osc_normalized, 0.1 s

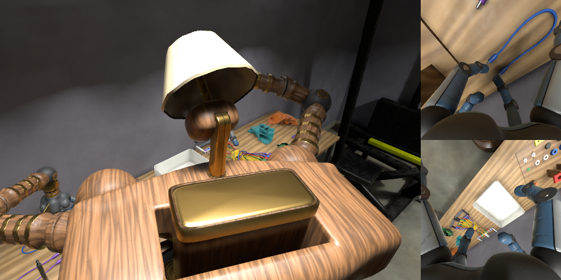R 570 -152 526, 0 0 -100, 88 47 0, 163, tips 0 -148 155, 79 1 179, 0 35 132, -80 0 179. L 647 547 67, 0 0 -100, -54 84 0, 163, tips 0 149 155, 20 0 179, 0 -34 132, -19 0 179. Base. Camera -434 177 1170, 80 -26 -54, -28 -96 5

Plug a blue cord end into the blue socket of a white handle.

[0.000, 0.000, 0.000, 0.000, 0.000, 0.000, -0.67, 0.000, 0.000, 0.000, 0.000, 0.000, 0.000, 0.000, 0.000, 0.000, 0.000, 0.000, 0.000, -0.010, 0.008, -0.014, 0.000, 0.000, 0.000, -0.67, 0.000, 0.000, 0.000, 0.000, 0.000, 0.000, 0.000, 0.000, 0.000, 0.000, 0.000, 0.000, 0.000, 0.000, 0.000]
